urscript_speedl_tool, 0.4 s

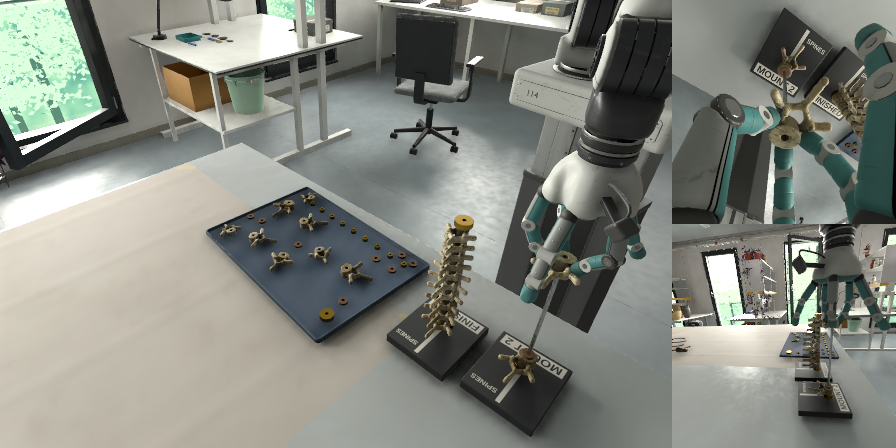R 292 373 432, 0 100 0, -41 0 91, 23, tips 0 -19 144, 88 -28 145, 12 17 145, -11 15 144, -95 -31 143. Base. Camera 626, -1 59 81, 100 2 0

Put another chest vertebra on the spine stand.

speedl(in_tool([-0.002, 0.003, 0.042, -0.05, 0.00, 0.00]), a=5)
rq_move(241)
set_thumb([-0.003, -0.013, 0.008])
set_index([0.000, 0.000, 0.000])
set_middle([0.006, 0.013, 0.008])
set_ring([-0.011, 0.014, 0.006])
set_little([0.000, 0.000, 0.000])
set_base([0.000, 0.000, 0.000])
